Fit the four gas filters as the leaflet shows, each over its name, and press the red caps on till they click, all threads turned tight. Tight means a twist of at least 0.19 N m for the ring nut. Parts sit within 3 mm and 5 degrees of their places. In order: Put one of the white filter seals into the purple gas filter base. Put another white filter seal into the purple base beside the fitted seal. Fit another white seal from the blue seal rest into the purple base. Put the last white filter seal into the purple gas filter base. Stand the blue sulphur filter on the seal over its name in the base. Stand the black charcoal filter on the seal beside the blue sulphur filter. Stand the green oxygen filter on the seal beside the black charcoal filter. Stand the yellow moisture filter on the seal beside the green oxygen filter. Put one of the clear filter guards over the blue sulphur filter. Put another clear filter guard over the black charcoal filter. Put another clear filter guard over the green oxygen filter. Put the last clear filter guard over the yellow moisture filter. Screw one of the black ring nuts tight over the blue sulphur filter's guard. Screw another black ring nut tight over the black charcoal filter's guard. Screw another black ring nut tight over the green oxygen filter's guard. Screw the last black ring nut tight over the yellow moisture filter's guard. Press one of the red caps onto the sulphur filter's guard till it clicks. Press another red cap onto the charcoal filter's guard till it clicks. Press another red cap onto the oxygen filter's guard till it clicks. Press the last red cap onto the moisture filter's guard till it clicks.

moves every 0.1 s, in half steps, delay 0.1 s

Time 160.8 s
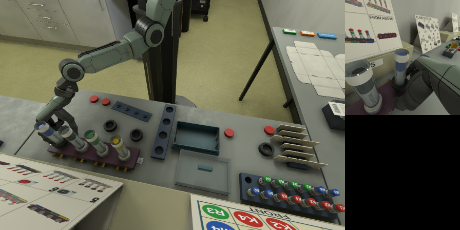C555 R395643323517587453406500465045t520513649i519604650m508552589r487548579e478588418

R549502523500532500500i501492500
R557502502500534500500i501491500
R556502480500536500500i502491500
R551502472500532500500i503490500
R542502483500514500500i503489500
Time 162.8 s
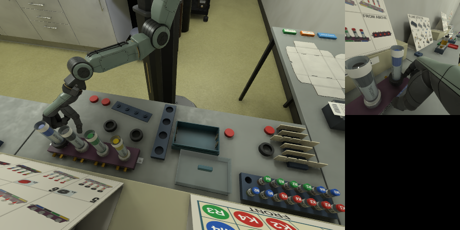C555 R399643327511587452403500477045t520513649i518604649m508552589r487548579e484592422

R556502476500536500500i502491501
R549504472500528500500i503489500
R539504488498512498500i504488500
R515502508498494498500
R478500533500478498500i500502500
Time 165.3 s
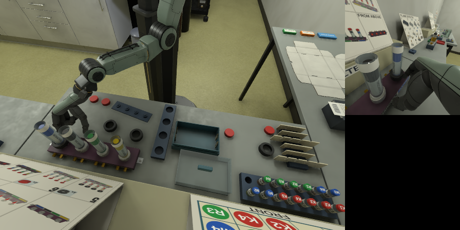C555 R405643327503587450400500493043t520513649i518599650m508552589r487548579e491595423

R533504492
R502502522500492498500i501501500
R468498540500478498500i499505500
R447498544500468500500i498506500
R434498522498466500500
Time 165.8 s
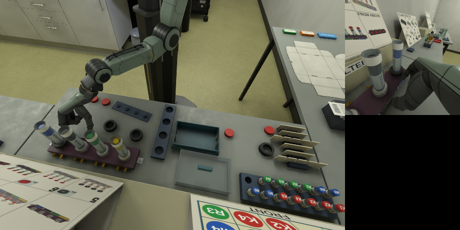C555 R406644330505587451401500490041t520513649i521595650m508552589r487548579e495597426

R426500490500468500500i499503500
R435500461500470500500
R465498440500476500500
R495498442500486502500
R518498468500494502500
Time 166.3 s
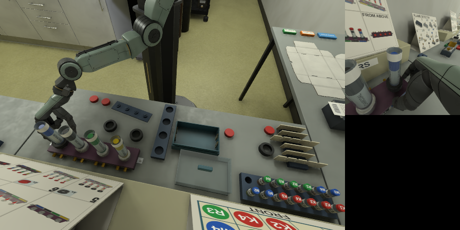C555 R392643323518586453407500464043t520513649i519599650m508552589r487548579e476587418

R528500501500502500500
R523498530500510500500
R526502537500518500500i500496500
R542502529500528500500i501492500
R554502512500534500500i501491500
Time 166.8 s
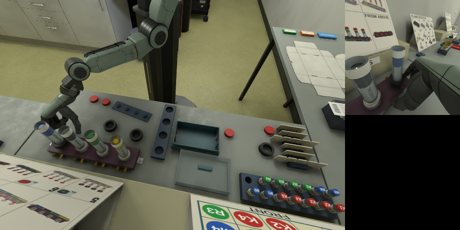C555 R397643326514587452404500472046t520513649i518604650m508552589r487548579e482591421

R557502489500536500500i502491500
R555502472500536500500i503491500
R546502477500522500500i503490500
R532502494i503491500
R499502522500488498500i501499500
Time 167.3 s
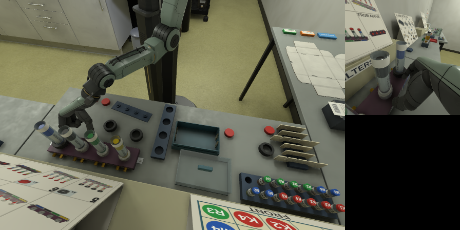C555 R410644325499587450400499501041t520513649i520595650m508552589r487548579e495596423

R462500541500476498500i500504500
R440498543498468500500i499505500
R432498518498466500500i499504500
R424500487500468500500
R439498457500472500500
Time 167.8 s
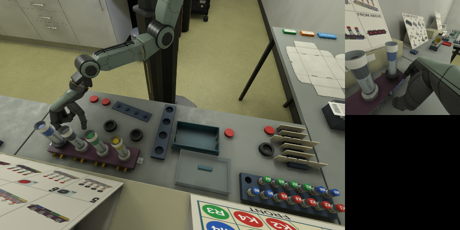C555 R398644332512586451403500476042t520513649i520598650m508552589r487548579e489595426

R472498435500478500500
R502498445500486502500
R521498475
R527500507500504500500
R522500532500512500500
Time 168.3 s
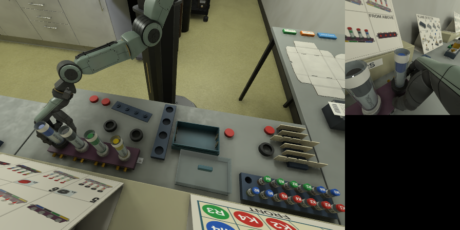C555 R394643321518587453407500463044t520513649i519601650m508552589r487548579e476586416

R530502537500520500500
R547502527500530500500i501493501
R555502506502536500500i501492501
R555502484502536500500i502490501
R551502470500534500500i502489500
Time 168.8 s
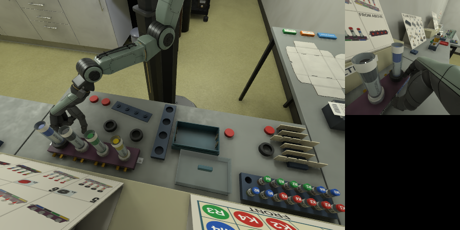C555 R403644328506587451401500488046t520513649i517605650m508552589r487548579e490594423

R537500472498520500500i504487500
Ri504484500
Ri505481500
Ri505479500
Ri505477500
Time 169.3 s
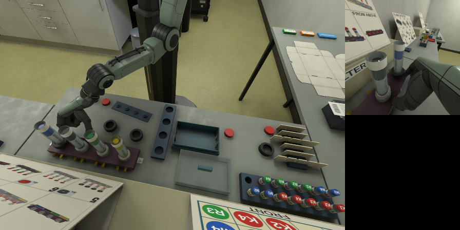C555 R407644326498587451400499504047t520513649i517608649m508552589r487548579e495596422

Ri506476500
Ri506475500
Ri506475499
Ri507475499
Ri507474498
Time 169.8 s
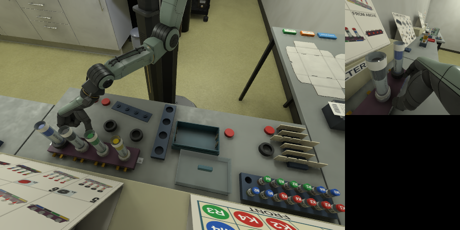C555 R407644326497587451400499504045t520513649i517603650m508552589r487548579e495596422

hold
Ri506479498
R500502498i498509501
Ri496518502
R496498504500500498500i496518502
